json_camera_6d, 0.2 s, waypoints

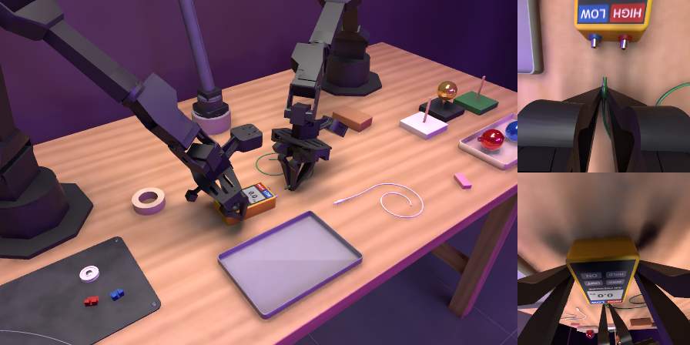R -48 64 826, 35 60 72, -52 -52 68, 59. L 73 26 887, -8 93 35, -53 -34 78, 5. Camera 564, 0 -80 -60
{"right": {"position": [-0.048, 0.064, 0.826], "rotation": [-0.782, 0.610, -0.130, -0.516, -0.516, 0.684], "gripper": 0.059}, "left": {"position": [0.073, 0.026, 0.887], "rotation": [-0.844, 0.121, -0.522, -0.529, -0.337, 0.778], "gripper": 0.005}}

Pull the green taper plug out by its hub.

{"right": {"position": [-0.048, 0.064, 0.826], "rotation": [-0.782, 0.610, -0.130, -0.516, -0.515, 0.684], "gripper": 0.049}, "left": {"position": [0.077, 0.022, 0.888], "rotation": [-0.845, 0.122, -0.520, -0.524, -0.378, 0.763], "gripper": 0.000}}
